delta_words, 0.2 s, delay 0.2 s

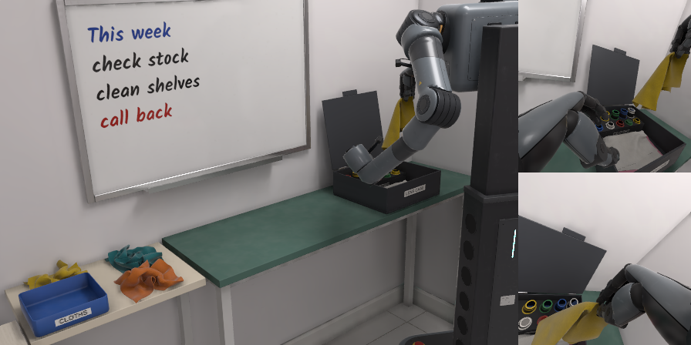R 531 347 1936, -5 99 14, -1 -14 99, 0, tips 16 37 123, 24 52 125, 6 50 126, -13 48 121. L 370 548 1750, 64 59 49, 48 18 -86, 52, tips 16 -12 124, 27 -81 125, 6 -81 125, -16 -82 121. Base. Camera 740, -1 30 95, 100 5 0

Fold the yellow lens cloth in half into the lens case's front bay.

R left 1 down 11 away 14 cw 12 tipleft 2t506535482i498478489m500487493r500501500 L right 8 up 15 away 22 tipnear 3 ccw 7 tipleft 1 open 1i500500500m500500500r500500500
